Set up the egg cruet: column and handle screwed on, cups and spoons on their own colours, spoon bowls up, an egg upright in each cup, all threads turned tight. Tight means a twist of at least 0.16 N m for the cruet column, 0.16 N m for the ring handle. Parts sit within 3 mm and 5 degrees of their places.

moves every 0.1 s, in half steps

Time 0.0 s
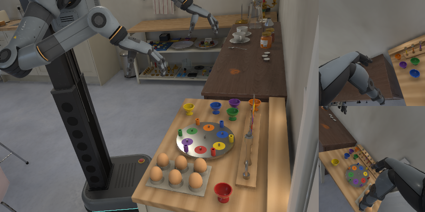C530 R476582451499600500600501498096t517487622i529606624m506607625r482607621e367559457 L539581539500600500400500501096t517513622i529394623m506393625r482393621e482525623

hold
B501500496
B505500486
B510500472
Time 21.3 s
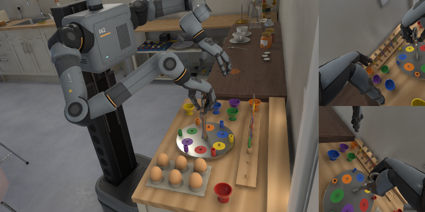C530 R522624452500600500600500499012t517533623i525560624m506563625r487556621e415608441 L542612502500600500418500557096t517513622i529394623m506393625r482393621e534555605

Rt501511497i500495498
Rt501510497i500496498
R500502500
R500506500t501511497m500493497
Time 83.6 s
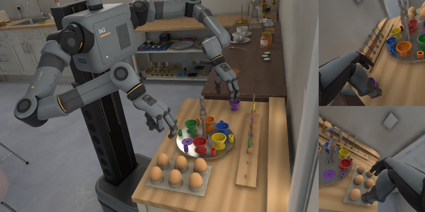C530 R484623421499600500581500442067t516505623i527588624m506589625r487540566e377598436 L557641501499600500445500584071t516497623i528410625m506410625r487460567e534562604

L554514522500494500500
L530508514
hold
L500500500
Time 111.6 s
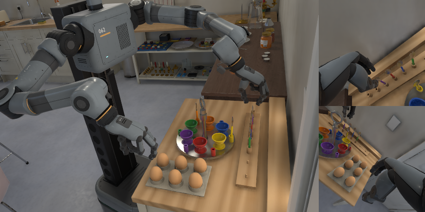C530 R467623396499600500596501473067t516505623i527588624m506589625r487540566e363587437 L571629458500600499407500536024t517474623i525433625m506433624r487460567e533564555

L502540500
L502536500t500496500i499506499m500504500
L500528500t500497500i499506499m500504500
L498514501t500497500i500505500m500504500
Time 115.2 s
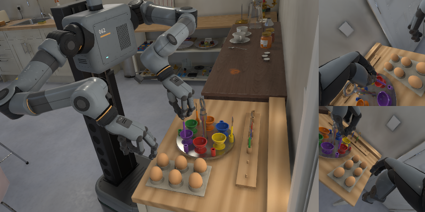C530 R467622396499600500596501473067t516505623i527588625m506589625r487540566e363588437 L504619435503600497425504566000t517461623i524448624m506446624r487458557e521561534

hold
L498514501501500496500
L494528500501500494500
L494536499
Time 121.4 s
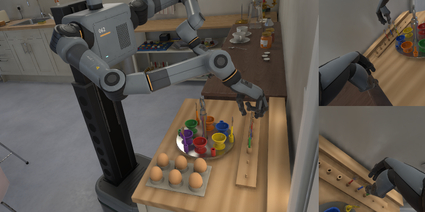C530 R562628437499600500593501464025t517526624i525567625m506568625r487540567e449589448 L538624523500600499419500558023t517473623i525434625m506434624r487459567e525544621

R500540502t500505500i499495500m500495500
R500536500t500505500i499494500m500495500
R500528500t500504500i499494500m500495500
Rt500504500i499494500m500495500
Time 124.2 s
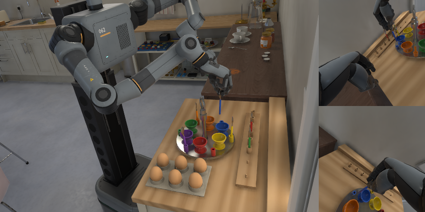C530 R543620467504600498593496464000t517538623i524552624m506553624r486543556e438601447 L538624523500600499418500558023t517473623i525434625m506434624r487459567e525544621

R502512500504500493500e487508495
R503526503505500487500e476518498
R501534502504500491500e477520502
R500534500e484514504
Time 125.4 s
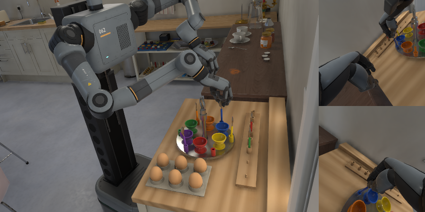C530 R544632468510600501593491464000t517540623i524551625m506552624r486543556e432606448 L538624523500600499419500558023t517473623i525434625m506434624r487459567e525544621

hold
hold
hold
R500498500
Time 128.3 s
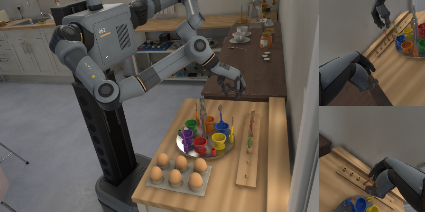C530 R554619459505600501594496465026t517526623i525568625m506568624r487541566e443596447 L538624523500600499418500558023t517473623i525434625m506434624r487459567e525544621

R570510435499498506500e554450514
R554526450499500506500
R533536467
R514526485
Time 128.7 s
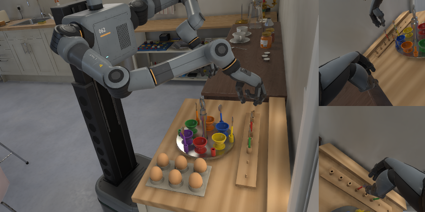C530 R565624449500600501594501466026t517526623i525568625m506568624r487541566e453588451 L538624523500600499418500558023t517473623i525434625m506434624r487459567e525544621

R503512495498500500500
hold
hold
hold
hold
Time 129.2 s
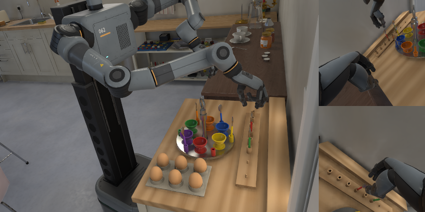C530 R566625448500600500594500466026t517526623i525568625m506568624r487541566e453588451 L538624523500600499419500558023t517473623i525434625m506434624r487459567e525544621

hold
R500502500
hold
hold
hold
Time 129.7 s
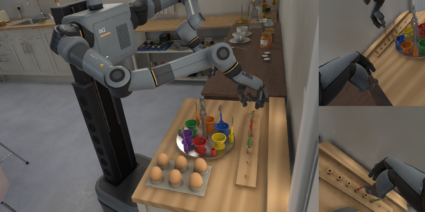C530 R566625448500600500594500466026t517526623i525568625m506568624r487541566e453588451 L538624523500600499418500558023t517473623i525434625m506434624r487459567e525544621

R501512502
R501526504500498500500t500502500i500497500m500497500
R499536504t500505500i499495500m500495500
R500540500i499495500
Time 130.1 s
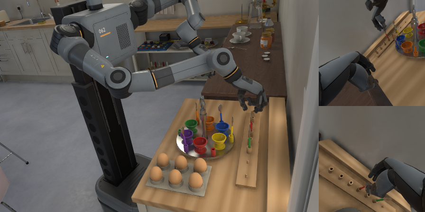C530 R566631449500600500594500466020t517528623i525565625m506564625r487541566e453589452 L538624523500600499418500558023t517473623i525434625m506434624r487459567e525544621

R500536500i499494500m500495500
R500528500t500503500i499494500m500495500
R498516500t500503500i499494500m500495500
Rt500503500i499494500m500495500
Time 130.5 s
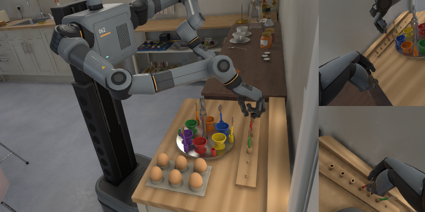C530 R566636449500600500594500466010t517532623i524558625m506559625r487541566e453591454 L538624523500600499418500558023t517473623i525434625m506434624r487459567e525544621

Rt500503500i499494500m500495500
Rt500503500i499494499m500495500
Rt500504500m500495500
Rm500496500
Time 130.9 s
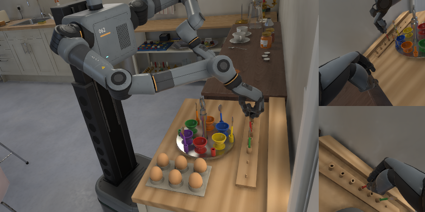C530 R566636449500600500594500466001t517535623i524552624m506554625r487541566e453591454 L538624523500600499418500558023t517473623i525434625m506434624r487459567e525544621

Rt500504500m500500499
Rt500502499m500498498
Rt501507497i500497499m500495497r500500498
Rt501509496i500495498m500493497r500500497
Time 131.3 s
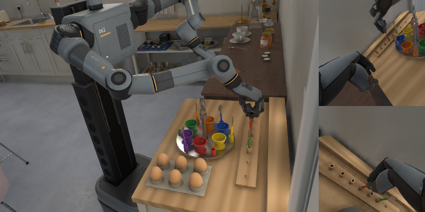C530 R566636449500600500594500466000t517537623i524551624m506553624r487541565e453591454 L538624523500600499418500558023t517473623i525434625m506434624r487459567e525544621

R500496500t501507498i500496499m500495498
R500478500r500500497
R498454500r500500497
R496434491
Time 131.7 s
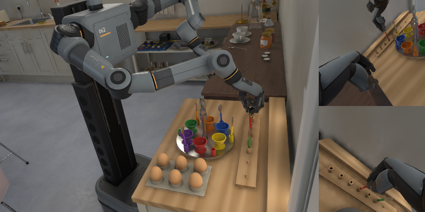C530 R566630449500600500594500466000t517537623i524551624m506552624r487541562e453590453 L538624523500600499418500558023t517473623i525434625m506434624r487459567e525544621

R491426477t500507498r500500497
R477440451
R460462430500500498500t500507498i500495498r500501497
R441476423e445504447
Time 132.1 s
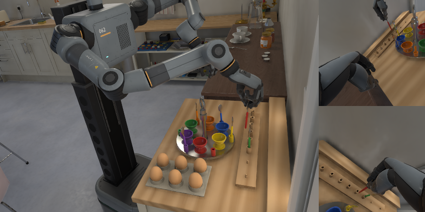C530 R560619437501600500594499466000t517537623i524551624m506552624r487541559e449588446 L538624523499600499418500558023t517473623i525434625m506434624r487459567e525544621

R429480430499500498500
R419486444t500508498m500496499r500501498
R413490461500500498500t501509497i500495498
R409496477t501510497i500494498m500495498
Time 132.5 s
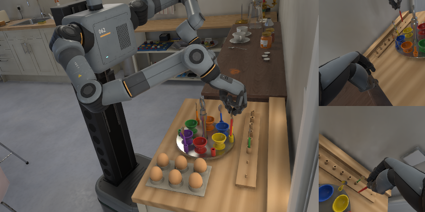C530 R542616426503600499594496466000t517538623i524550624m506552625r486542556e433591436 L538624523500600499419500558023t517473623i525434625m506434624r487459567e525544621

R408506489500500500500t501511496m500494497
R426518500500500500500t501511496i499493497
R449526508500500500500
R475520508
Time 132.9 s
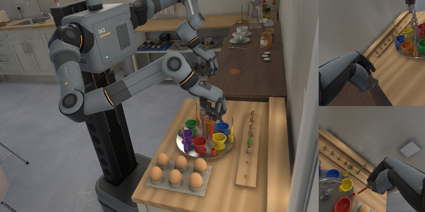C530 R528619426504600498594496466000t517538623i524550624m506552625r486543556e417597433 L538624523500600499419500558023t517473623i525434625m506434624r487459567e525544621

Rt500507498i500496498m500496498
hold
hold
R500514502500500494500
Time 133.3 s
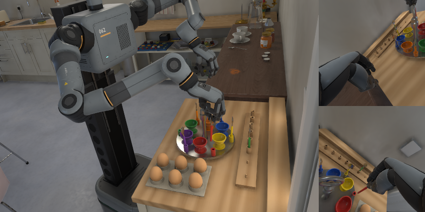C530 R528620426504600498594495466000t517538623i524550624m506552625r486543556e416597433 L538624523500600499418500558023t517473623i525434625m506434624r487459567e525544621

R500526502501500488500
R500534502
R500534500
R500532500
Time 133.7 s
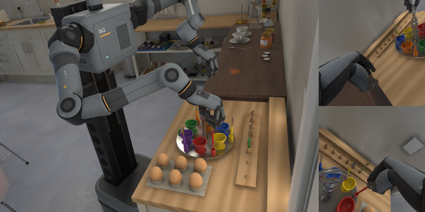C530 R528627427509600499594491466000t517538623i524550624m506552625r486543556e413601435 L538624523500600499418500558023t517473623i525434625m506434624r487459567e525544621

R500528500
R500522502
R500516502499500498500
R500510500
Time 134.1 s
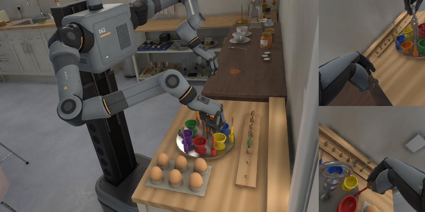C530 R528631427510600498594490466000t517538623i524550624m506552625r486543556e412602436 L538624523500600499418500558023t517473623i525434625m506434624r487459567e525544621

R500504500500500500500
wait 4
R500498500
hold
R498498500
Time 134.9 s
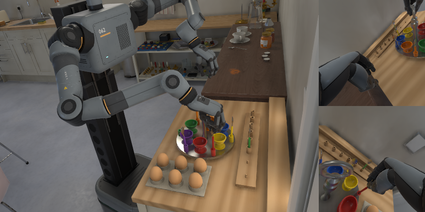C530 R528631427510600499594491466000t517538623i524550624m506552625r486543556e412603436 L538624523500600499418500558023t517473623i525434625m506434624r487459567e525544621

hold
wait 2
R500508500
R500516500
R500518500
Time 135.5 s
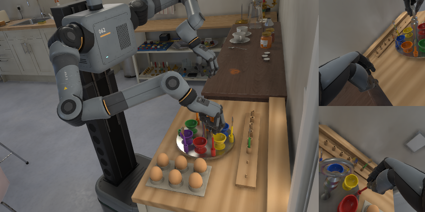C530 R528632427509600499594491466000t517538623i524550624m506552625r486543556e412603437 L538624523500600499418500558023t517473623i525434625m506434624r487459567e525544621

R500516500t501506498i500497499m500497499
R500512500t500502500i500499500m500499500
R500506500t500499500i500501500m500501500
Rt500498500i500501500m500501500
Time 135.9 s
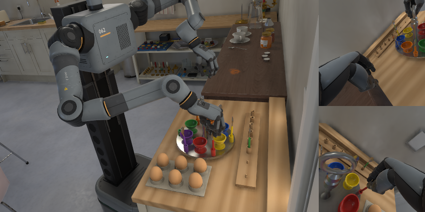C530 R528635427510600499594490466000t517537623i524551624m506553625r486543556e412604437 L538624523500600499418500558023t517473623i525434625m506434624r487459567e525544621

Rt500498500i500502500m500502500
R500502500t500498500i500503500m500503500
Rt500494500i501508500m500507500r500499502
Rt500491500i501513500m500512499r500499505
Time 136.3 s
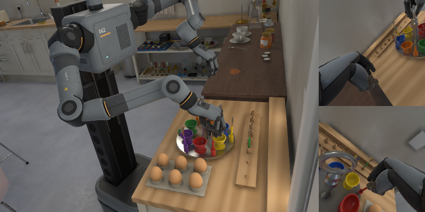C530 R528636427509600499594491466005t517534623i524554624m506556625r486542556e412604437 L538624523500600499418500558023t517473623i525434625m506434624r487459567e525544621

Rt500493500r500500506
Rr500499505
Rt500499500r500499505
R500496500r500499504
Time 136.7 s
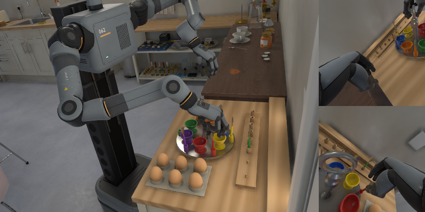C530 R528636427510600499594491466022t517527623i525565624m506566624r487541563e412604437 L538624523500600499418500558023t517473623i525434625m506434624r487459567e525544621

R500476500r500499503e501488490
R502454500t500499500i500502500m500502500
R516434500500500502500r500500501
R536426497500500506500
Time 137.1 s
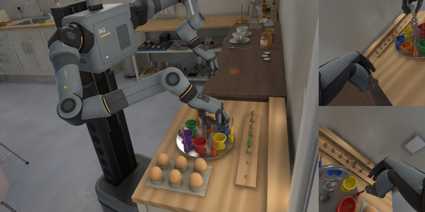C530 R528629427509600499594491466024t517527623i525566624m506567624r487540566e414600435 L538624523500600499419500558023t517473623i525434625m506434624r487459567e525544621

R565440496500500508500
R590466496502500509500
R600494496502500507500
R596510495500498506500
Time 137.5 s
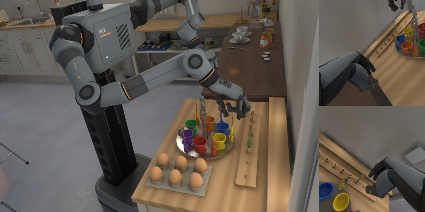C530 R546619426503600500594497466025t517526623i525567624m506568624r487540567e434592437 L538624523500600499418500558023t517473623i525434625m506434624r487459567e525544621

R571526495499498506500
R546534497
R521528499
hold
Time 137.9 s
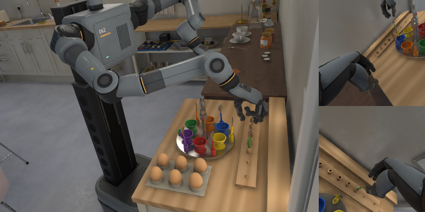C530 R557625426500600500595500467025t517526623i525567624m506568624r487540567e446588443 L538624523500600499418500558023t517473623i525434625m506434624r487459567e525544621

hold
hold
hold
hold
R500502500
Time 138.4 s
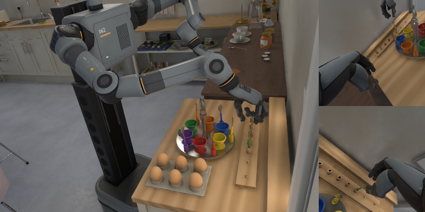C530 R557625425500600500595500467025t517526623i525567624m506568624r487540567e445588443 L538624523500600499419500558023t517473623i525434625m506434624r487459567e525544621

hold
hold
R500500500
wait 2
R499510504500502502500
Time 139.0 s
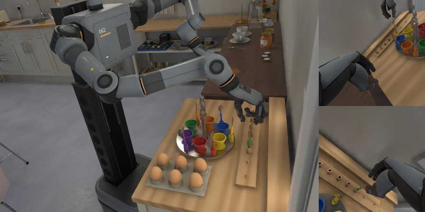C530 R557625425500600500595500467025t517526623i525567624m506568624r487540567e445588443 L538624523500600499418500558023t517473623i525434625m506434624r487459567e525544621

R498524508t500502500i500499500m500498500
R497536505t500505500i500497500m500496500
R498540501
R500536500t500504500i500496500m500496500
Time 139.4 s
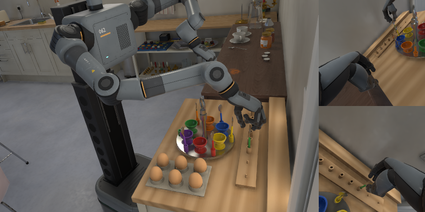C530 R557633426499600500594501466018t517530623i525565624m506565624r487540567e445590444 L538624523500600499418500558023t517473623i525434625m506434624r487459567e525544621

R500526500t500503500i500496500m500496500
R500514500t500503500m500496500
Rt500503500i500496500m500496500
Rt500503500i500496500m500496500
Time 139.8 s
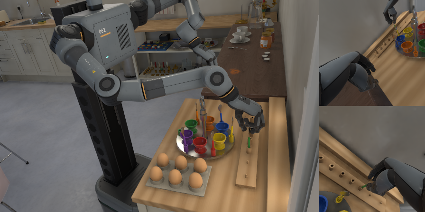C530 R557636426499600500594500466010t517534623i525561624m506560624r487540567e445592445 L538624523500600499418500558023t517473623i525434625m506434624r487459567e525544621

Rt500503500i500496500m500496500
Rt500504500i500496500m500496500
Ri500496500m500496500
Rt500504500i500496500m500496500
